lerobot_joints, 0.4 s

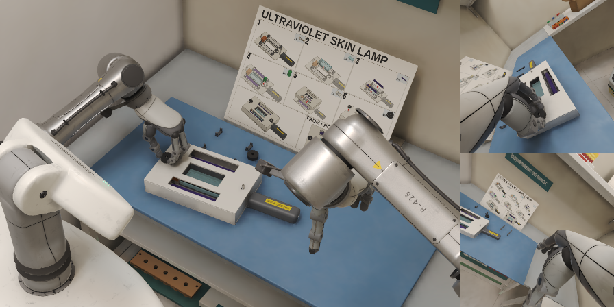R joints 73 64 -39 130 -109 102 -107, 488 -168 368, 0 0 -100, 100 0 0, 104, tips 9 -10 133, 25 112 135, 7 113 135, -11 113 131. L joints 32 39 -10 83 75 -87 -54, 663 347 72, 1 -1 -100, -32 95 -1, 17, tips 16 -35 134, 27 -67 135, 7 -68 136, -11 -46 60. Torso joints 816. Base. Camera -279 -514 1315, 58 42 -70, 60 -80 2
{"right_j1.pos": 73.0, "right_j2.pos": 64.4, "right_j3.pos": -39.2, "right_j4.pos": 129.7, "right_j5.pos": -108.8, "right_j6.pos": 101.7, "right_j7.pos": -106.7, "right_grip.pos": 100, "right_thumb_x.pos": 8.8, "right_thumb_y.pos": -10.0, "right_thumb_z.pos": 133.1, "right_index_x.pos": 24.9, "right_index_y.pos": 112.3, "right_index_z.pos": 134.9, "right_middle_x.pos": 6.5, "right_middle_y.pos": 112.7, "right_middle_z.pos": 135.3, "right_ring_x.pos": -11.4, "right_ring_y.pos": 113.1, "right_ring_z.pos": 131.3, "left_j1.pos": 32.3, "left_j2.pos": 39.5, "left_j3.pos": -10.2, "left_j4.pos": 83.0, "left_j5.pos": 75.1, "left_j6.pos": -86.8, "left_j7.pos": -53.9, "left_grip.pos": 16, "left_thumb_x.pos": 16.0, "left_thumb_y.pos": -34.9, "left_thumb_z.pos": 133.7, "left_index_x.pos": 27.2, "left_index_y.pos": -67.1, "left_index_z.pos": 135.2, "left_middle_x.pos": 6.9, "left_middle_y.pos": -68.2, "left_middle_z.pos": 135.8, "left_ring_x.pos": -11.0, "left_ring_y.pos": -46.4, "left_ring_z.pos": 60.2, "t1.pos": 815.7, "forward.pos": 0.0, "left.pos": 0.0, "turn_left.pos": 0.0}

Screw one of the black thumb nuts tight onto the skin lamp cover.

{"right_j1.pos": 72.9, "right_j2.pos": 64.4, "right_j3.pos": -39.3, "right_j4.pos": 129.7, "right_j5.pos": -108.8, "right_j6.pos": 101.6, "right_j7.pos": -106.6, "right_grip.pos": 100, "right_thumb_x.pos": 8.8, "right_thumb_y.pos": -9.9, "right_thumb_z.pos": 133.1, "right_index_x.pos": 24.9, "right_index_y.pos": 112.2, "right_index_z.pos": 134.9, "right_middle_x.pos": 6.5, "right_middle_y.pos": 112.7, "right_middle_z.pos": 135.4, "right_ring_x.pos": -11.4, "right_ring_y.pos": 113.0, "right_ring_z.pos": 131.4, "left_j1.pos": 32.3, "left_j2.pos": 39.0, "left_j3.pos": -9.7, "left_j4.pos": 83.0, "left_j5.pos": 74.4, "left_j6.pos": -87.3, "left_j7.pos": -53.9, "left_grip.pos": 16, "left_thumb_x.pos": 15.9, "left_thumb_y.pos": -33.5, "left_thumb_z.pos": 133.7, "left_index_x.pos": 27.1, "left_index_y.pos": -68.2, "left_index_z.pos": 135.3, "left_middle_x.pos": 6.9, "left_middle_y.pos": -69.2, "left_middle_z.pos": 135.8, "left_ring_x.pos": -11.0, "left_ring_y.pos": -45.9, "left_ring_z.pos": 60.4, "t1.pos": 816.3, "forward.pos": 0.0, "left.pos": 0.0, "turn_left.pos": 0.0}
